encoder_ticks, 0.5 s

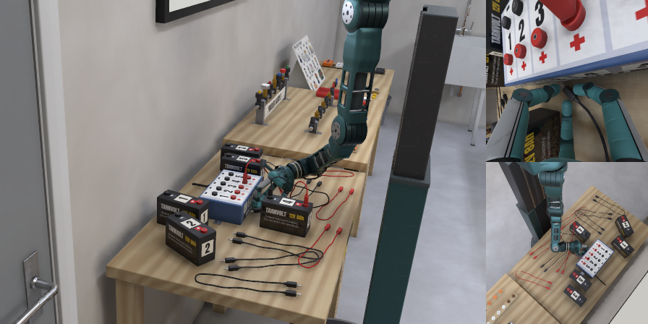R joints 53 -7 58 79 -92 50, 331 7 20, 48 48 -74, -52 -52 -68, 25, tips 0 -21 153, 18 10 152, -18 10 152. Torso joints 843. Base. Camera -56 1632 888, 25 -89 -39, -95 -30 6
2655,1970,2706,2945,1003,2619,25,0,-21,153,18,10,152,-18,10,152,843,0,0,2048

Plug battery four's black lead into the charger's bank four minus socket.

2655,1978,2683,2944,1008,2605,27,0,-21,153,19,11,152,-19,11,152,843,0,0,2048
